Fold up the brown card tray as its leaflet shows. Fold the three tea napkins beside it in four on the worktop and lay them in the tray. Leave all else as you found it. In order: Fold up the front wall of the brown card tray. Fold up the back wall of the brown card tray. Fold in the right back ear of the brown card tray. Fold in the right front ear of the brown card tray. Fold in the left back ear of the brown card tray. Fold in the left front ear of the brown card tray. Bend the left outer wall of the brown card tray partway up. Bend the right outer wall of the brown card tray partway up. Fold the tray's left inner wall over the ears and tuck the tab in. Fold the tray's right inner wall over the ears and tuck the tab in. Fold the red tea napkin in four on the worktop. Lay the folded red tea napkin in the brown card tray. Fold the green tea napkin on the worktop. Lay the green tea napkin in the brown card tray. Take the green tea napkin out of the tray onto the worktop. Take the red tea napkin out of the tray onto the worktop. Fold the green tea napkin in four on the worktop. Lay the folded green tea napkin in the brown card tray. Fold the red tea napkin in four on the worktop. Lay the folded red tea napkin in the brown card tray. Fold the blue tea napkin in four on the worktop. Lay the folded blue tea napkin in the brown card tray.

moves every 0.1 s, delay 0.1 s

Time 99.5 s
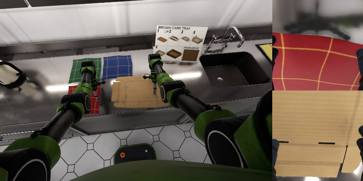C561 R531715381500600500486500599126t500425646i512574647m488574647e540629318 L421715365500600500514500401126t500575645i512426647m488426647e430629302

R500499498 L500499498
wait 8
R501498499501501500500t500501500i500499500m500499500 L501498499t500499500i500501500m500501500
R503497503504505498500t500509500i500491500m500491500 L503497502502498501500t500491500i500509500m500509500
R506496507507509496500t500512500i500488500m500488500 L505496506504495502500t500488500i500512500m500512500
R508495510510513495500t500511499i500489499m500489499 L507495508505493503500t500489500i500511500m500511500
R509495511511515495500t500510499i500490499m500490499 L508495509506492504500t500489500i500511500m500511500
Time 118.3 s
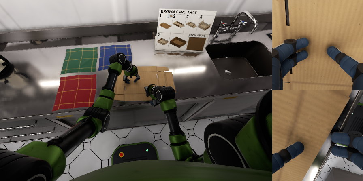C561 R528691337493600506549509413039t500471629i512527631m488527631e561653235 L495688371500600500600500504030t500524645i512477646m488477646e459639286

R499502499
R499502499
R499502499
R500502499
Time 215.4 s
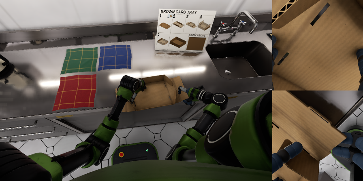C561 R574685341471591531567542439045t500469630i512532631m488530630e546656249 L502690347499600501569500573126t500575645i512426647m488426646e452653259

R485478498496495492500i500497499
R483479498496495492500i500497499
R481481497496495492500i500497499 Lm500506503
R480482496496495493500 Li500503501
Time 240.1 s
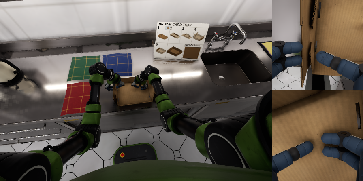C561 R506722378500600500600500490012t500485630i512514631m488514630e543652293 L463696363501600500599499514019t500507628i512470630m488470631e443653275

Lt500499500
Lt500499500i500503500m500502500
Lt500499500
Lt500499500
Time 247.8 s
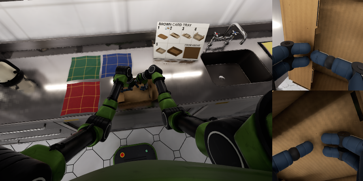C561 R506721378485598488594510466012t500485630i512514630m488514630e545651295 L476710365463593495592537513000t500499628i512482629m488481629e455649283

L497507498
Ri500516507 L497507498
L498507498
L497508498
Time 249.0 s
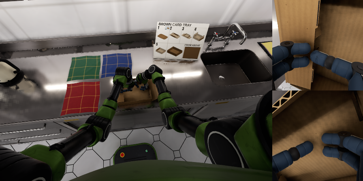C561 R506721378485598488594510466013t500485630i512514630m488514630e544651296 L475712365463593495592538513000t500498627i512482628m488481629e455649283

hold
hold
Ri500515508 Lt500504500
hold
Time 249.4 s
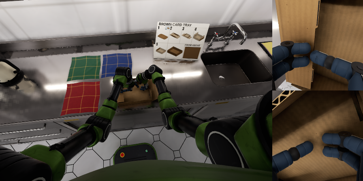C561 R506721378485598488594510466013t500485630i512515630m488514630e545651295 L475711365463593495592537513000t500498627i512482629m488481629e455649282

Lt500502499i500501500m500501500
Ri500514508 L500501498
L500500498499499499500t500499499i500502500
L501501498t500499499m500502500
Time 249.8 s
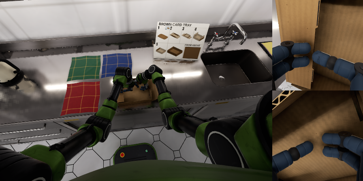C561 R506721378485598488594510466013t500485630i512515630m488514630e545651295 L475711364463593495592537513002t500501627i512482629m488481629e455649282

L501502499t500498499i500502500
L501505499i500502500
R502506497 L500506499t500498499m500502500
L500507499t500494499i500502500
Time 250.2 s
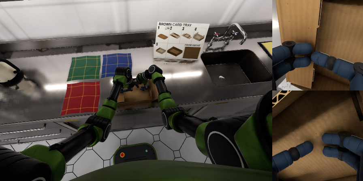C561 R506721378485598488594510466013t500485630i512515630m488514630e545651295 L475712364464593494592537513000t500499626i512484628m488483629e455649282

L499508499t500494498m500502499
Ri500514508 L498509499t500494497i500502499
L496509498t500495497i500503500m500503500
L495509498t500495497i500503500m500502500
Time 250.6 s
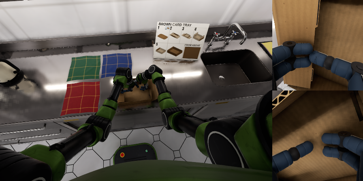C561 R506721378485598488594510466012t500485630i512514630m488514630e544651295 L476713364463593494592537513000t500497626i512485628m488484628e455649283

L495509498m500502500
L495508498t500494496i500503500m500502500
Lm500503500
Lt500494495i500503500
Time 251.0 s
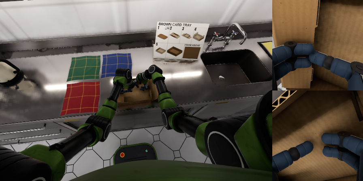C561 R506721378485598488594510466012t500485630i512514630m488514630e544651295 L475715364463593494592537513000t500497626i512486627m488485627e454649283

Ri500514509 Lt500493494i500503499m500503499
Li500504499
Lm500503499
Ri500514508 Lt500492494
Lt500495495i500503500m500502500
L497501499500500500500t500506500i500500502m500500502
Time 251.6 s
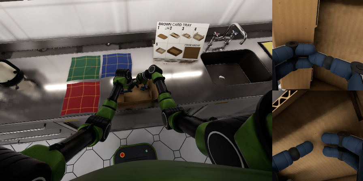C562 R506718372485598488593510465012t500485630i512514631m488514630e545648289 L475712359463593494592537513000t500496626i512488626m488487626e455645277

R501506497 L498501499t500515503i500498504m500498504
Ri500514507 L499500499t500515503i500496504
L500500499t500514503i500495504m500496504
L500500499i500495504m500495504
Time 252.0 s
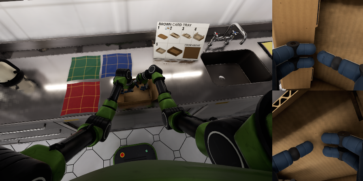C561 R506721378485598488593510466012t500485630i512514631m488514630e544651295 L475715364463593494592537513004t500510628i512489628m488488628e455649283

Ri500514507 L499500499i500494504m500495504
Li500494504m500495504
hold
Ri500514506 Lm500495503
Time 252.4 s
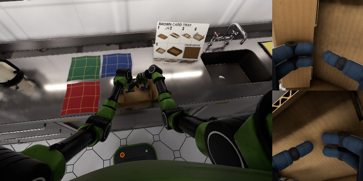C561 R506721378485598488593510466012t500485630i512514631m488514630e544651295 L475715364463593494592537513013t500516629i512486630m488487630e455649283

L497501499i500495503
hold
L495500499
L494500498500499499500m500496502
L493499498500499498500
Ri500513506 L493499498m500496502
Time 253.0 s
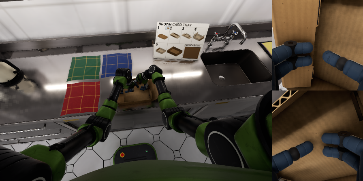C561 R506721378485598488594510466013t500485630i512514631m488514630e544651295 L475715364463593494592537513014t500516629i512485631m488485631e454649282

L492499498500500497500
L491498498501500497500i500497502
L490498498501500497500
R502506497 L489498497501500497500m500498501
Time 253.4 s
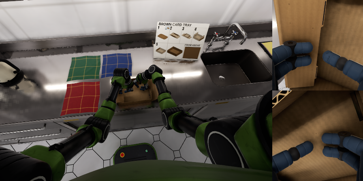C561 R506721378485598488594510466013t500485630i512514631m488514630e544651295 L473714364466594495593534514015t500516629i512485631m488484631e453649281

L490498497500500497500
L490498497500500497500
L491499498500500497500
Ri500513507 L492500498
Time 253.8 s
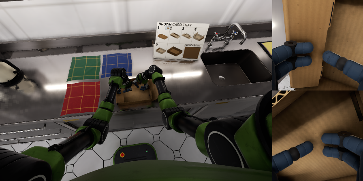C561 R506721378485598488594510466012t500485630i512514630m488514630e544651295 L471712364469595496594532514014t500516629i512485631m488485631e452650280

L493500498500500498500i500497502m500498502
L493501498i500496502
hold
R501506497 Lm500497502
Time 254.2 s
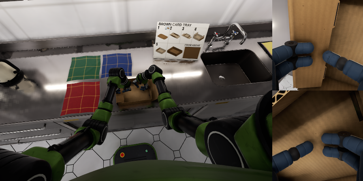C561 R506721378485598488594510466012t500485630i512514630m488514630e544651295 L470712364470595496594530514013t500516629i512486630m488486630e451651279

hold
Lm500496502
hold
Li500495502
Li500494503m500495503
L497502498499500501500
L496503498499500503500
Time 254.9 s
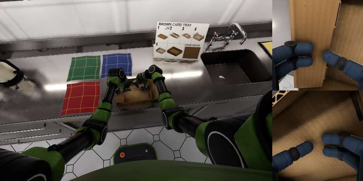C561 R506721378485598488594510466012t500485630i512514630m488514630e544651295 L470712364470595496594530514013t500516629i512486630m488486630e450651279

L495503498498500506500
L495503498498500509500m500495503
L494503498498500511500
Ri500513508 L494503498498500512500i500495503m500495503
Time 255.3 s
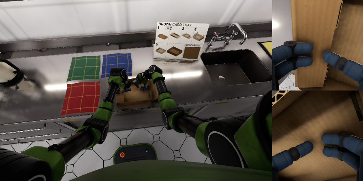C561 R506721378485598488594510466012t500485630i512514630m488514630e544651295 L469712364464593495592536513014t500516629i512485630m488486631e451650280

L494503498498499512500
L495503498498499512500
L495503498498500510500t500499501i500497502
L495504498498500509500i500498502m500497501
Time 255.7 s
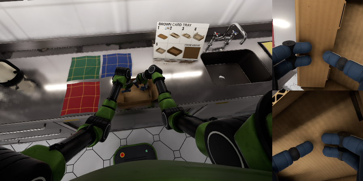C562 R506718372485598488593510466012t500485630i512514631m488514630e544648289 L469708358453588493587548513016t500516629i512483632m488484632e454645277

L495503498499500506500
Li500499501
Li500500501m500499500
Lm500501500
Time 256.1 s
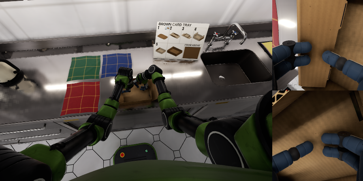C562 R506718372485598488593510465012t500485630i512514631m488514630e544648289 L468708358447585492584553512016t500515629i512483632m488482632e456644278

hold
Li500501500
Lt500501501i500499500m500501499
L495503498499500501500t500511501i500490500m500491499
L494502498499500503500t500520500i500482499m500485499
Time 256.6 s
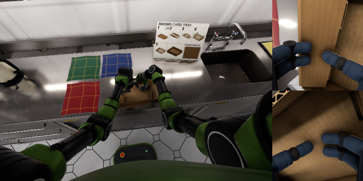C561 R506721378485598488593510466012t500485630i512514631m488514630e544651295 L468712363447584492584554512015t500516629i512484632m488483631e456648284

L493501498499500504500t500522500i500481499m500487499
Ri500513507 L493500498499500504500t500518500i500484499m500491500
L494499498499500503500t500511500i500495500m500496500
L495497498t500504500i500503500m500499500
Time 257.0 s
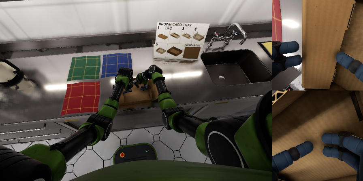C561 R506721378485598488593510466013t500485630i512514631m488514630e545651295 L466712363444583492582556512053t500536629i512464630m488469630e456648284

L495497498t500502500i500506500m500501500
L494497498t500500501
Lt500499500i500503500
L495498499t500498500m500501500
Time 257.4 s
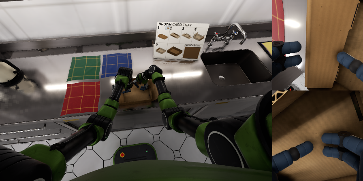C561 R506721378485598488593510466013t500485630i512514631m488514630e544651295 L465711363443582491581557512052t500538630i512469630m488469630e456648283

Ri500512507 Lt500495499
Lt500494499
Lt500492499
L496500499500499499500t500491499
L495501499501499498500t500489498
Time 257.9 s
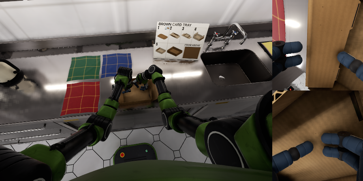C562 R506718372485598488593510465012t500485630i512514631m488514630e545648289 L465707357443582492581557511051t500538630i512470630m488470630e456645278

Ri500513507 L494503499501500496500t500488498
L493506498501500494500t500487498
L491508498501500491500t500487497
L491509498502500489500t500488497
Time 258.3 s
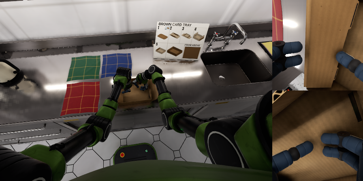C562 R506718372485598488593510465012t500485630i512513631m488514630e544648289 L465708357447584492583554512048t500535630i512470630m488470630e454645277

L490509498502500486500
Ri500513507 L490510498502500485500
L489513497502500483500i500501501
L487516497502500482500m500502502
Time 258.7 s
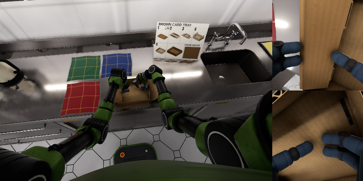C562 R506718372485598488593510465012t500485630i512514631m488514630e544648289 L464709357458591494590543513044t500530630i512469629m488469629e451647275

L487518497502500483500i500502503
R501507498 L487520497501500485500t500493497i500501505m500502505
L487521497501500488500
R500508498 L488522497500499491500i500500508m500500508
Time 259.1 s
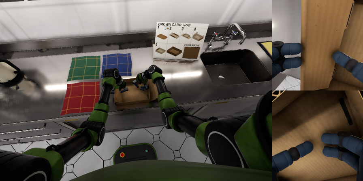C561 R507718375485598488594510466012t500485630i512514631m488514630e545648294 L463710360471596496595529514044t500532630i512470626m488470626e448649275

Lt500493498i500499506m500499506
Ri500514506 Lt500489496i500501504m500501504
Lt500485494i500504504m500504504
Lt500484494
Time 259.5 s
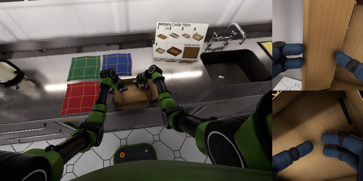C561 R507718376485598488594510466012t500485630i512514631m488514630e545648294 L463710361478598497596522515044t500534630i512473624m488473624e447650275

hold
Li500503506m500503506
Ri500513507 L494519498499500498500
L495515499498500502500
L497511500498501506500
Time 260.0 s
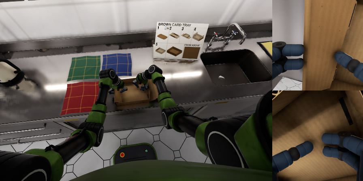C561 R507718376485598488594510466013t500485630i512514630m488514630e545648294 L462710360478598497597522514043t500534630i512474622m488473622e447650275

L498506500497501511500
L499502500497501514500
L499499500497500516500
R501507498 L498497500497500515500
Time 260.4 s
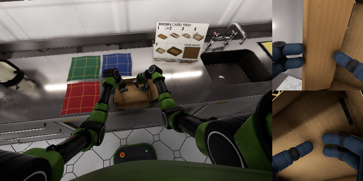C561 R507718375485598488594510466013t500485630i512515630m488514630e546648293 L463709360468595496594532513043t500533630i512473626m488472626e450649276

R501506498 L495496499498500512500t500488496i500504501
L493495499499500509500t500490497i500503500m500503500
R501505498i500512508 L492495498499500505500t500492498i500501499m500501499
L492496497500500500500t500495499i500500499m500500499
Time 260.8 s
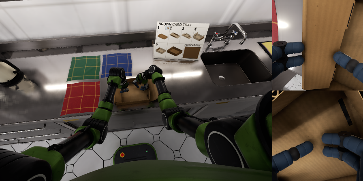C562 R506718372485598488593509465013t500485630i512514630m488514630e544648289 L462708357455589494589545512043t500532629i512473630m488472630e451647275

L493498497501500494500t500496499i500499499m500499499
L493501497501500489500t500499500i500497501m500497501
L494505498502500484500
L495505499502500485500
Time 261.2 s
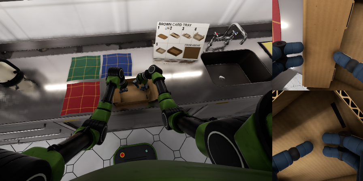C561 R506721377486598488593509466013t500485630i512515631m488514630e544651294 L460710362459591494590542512043t500532629i512472629m488471629e450651279

Lt500498500
Ri500511506 Lt500497500
Ri500510506 L498501499500500498500
hold
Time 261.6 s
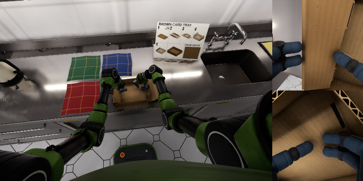C561 R506721378485598488593510466013t500485630i512515631m488514630e545651295 L460711362471596496595530513045t500533630i512470630m488470630e447652277

R501505498 Lt500497500
hold
Ri500509506 Lt500496500
L500500500
Lt500496499
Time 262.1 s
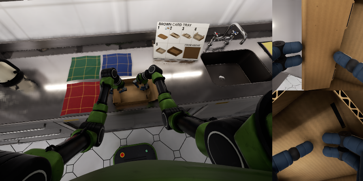C561 R506721378485598488593509466013t500485630i512515631m488514630e545651295 L460711362472596496595529513045t500532630i512470630m488470630e447652277

Ri500508505 Lt500496499
hold
hold
L498500499t500500501i500497502m500497502
L496499500501500502500t500501501
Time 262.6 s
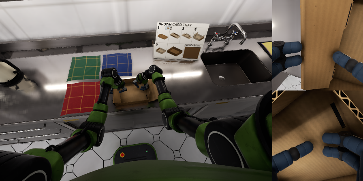C561 R506721378485598488593509466013t500485630i512515631m488514630e545651295 L460711362472596495595529513044t500531630i512470630m488470630e447652277

Ri500507505
L496500500t500501500
L496500500
Ri500507504 L496501500500499498500t500500501
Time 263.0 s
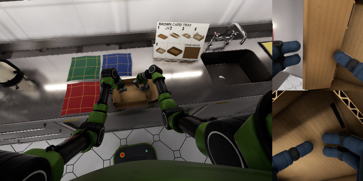C561 R506721378485598488593510466013t500485630i512515631m488514630e545651295 L459711362470595496595530513050t500534631i512467632m488467632e447652277

L496502500501499496500
Ri500506504 L496503500501499492500
R501505498 L496504500502500489500t500498500
L496504500502500487500
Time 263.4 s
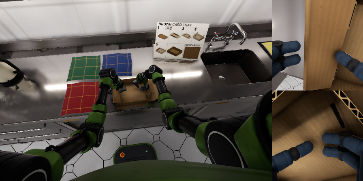C561 R506721378486598488593509466013t500485630i512515631m488514630e544651295 L459711362475597497596525513051t500535631i512467632m488467632e446653276

L496505500502500485500t500497500
L497505500502500485500
L497505500502500485500t500497499
L497505500502500486500
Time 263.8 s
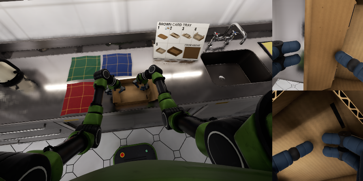C561 R506721378486598487593509466013t500485630i512515631m488514630e545651295 L459713362491600498599510513051t500535632i512467632m488467632e443653275

Ri500505504 L497504500502499487500t500497499
L497503500502499489500
L498502500502499492500
Lt500496499
